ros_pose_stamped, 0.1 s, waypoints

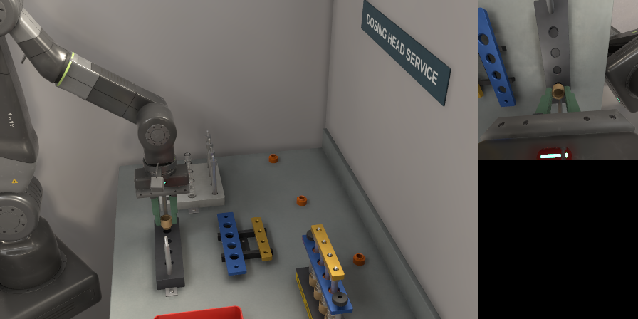R 301 -223 61, 0 0 -100, -83 56 0, 24. Camera -255 -1082 809, 58 64 -51, 73 -68 -2
pose: {position: {x: 0.3011, y: -0.2231, z: 0.0606}, orientation: {x: 0.467, y: -0.884, z: 0.001, w: 0.000}}
gripper: {position: 0.0239}

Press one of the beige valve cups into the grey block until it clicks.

pose: {position: {x: 0.3011, y: -0.2229, z: 0.0595}, orientation: {x: 0.463, y: -0.886, z: 0.002, w: -0.001}}
gripper: {position: 0.0000}
